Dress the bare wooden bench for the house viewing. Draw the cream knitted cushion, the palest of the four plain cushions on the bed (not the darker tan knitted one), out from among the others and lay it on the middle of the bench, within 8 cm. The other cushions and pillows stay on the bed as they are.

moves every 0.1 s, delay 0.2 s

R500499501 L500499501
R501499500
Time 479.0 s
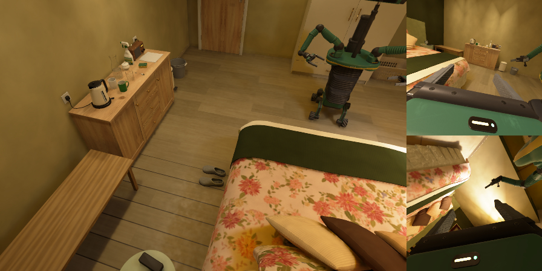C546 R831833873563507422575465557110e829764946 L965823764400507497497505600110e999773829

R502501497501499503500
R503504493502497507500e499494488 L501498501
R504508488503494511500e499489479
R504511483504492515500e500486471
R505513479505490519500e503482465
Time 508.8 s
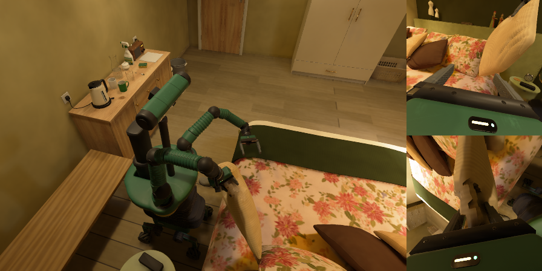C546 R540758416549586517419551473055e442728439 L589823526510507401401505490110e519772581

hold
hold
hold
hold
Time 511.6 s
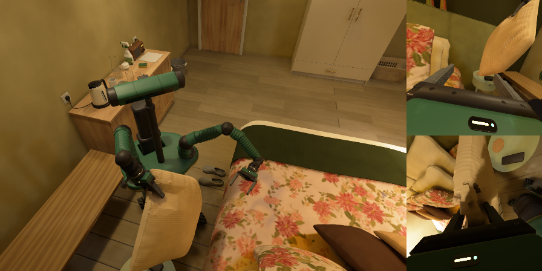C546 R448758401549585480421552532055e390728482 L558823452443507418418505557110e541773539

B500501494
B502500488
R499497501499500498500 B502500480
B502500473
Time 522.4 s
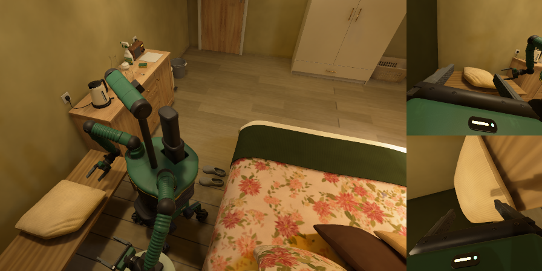C546 R284886512436549441536587534110e304778548 L374823363409507542542505590110e457773394

hold
hold
hold
hold
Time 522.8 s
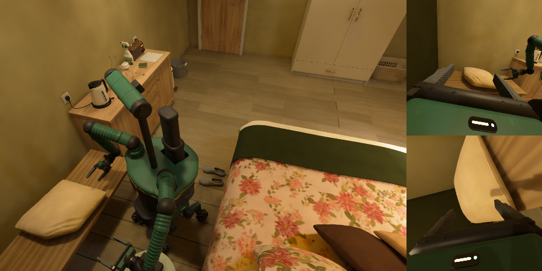C546 R284886512436549441536587534110e304778548 L374823363409507542542505590110e457773394

done
